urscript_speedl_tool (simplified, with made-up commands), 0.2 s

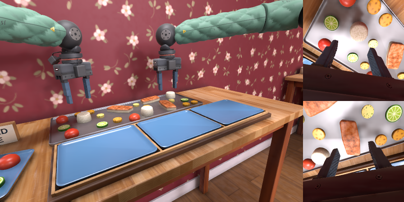R 64 157 688, 1 100 0, 92 -1 39, 60. L -268 151 550, 0 100 -1, 55 1 84, 62. Camera 1115, -1 31 95, 100 5 0

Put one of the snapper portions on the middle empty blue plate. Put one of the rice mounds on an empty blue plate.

right: speedl(in_tool([-0.013, -0.040, 0.057, 0.00, 0.00, 0.00]), a=5)
right: rq_move(116)
left: speedl(in_tool([0.050, 0.047, 0.078, 0.00, 0.01, -0.18]), a=5)
left: rq_move(110)
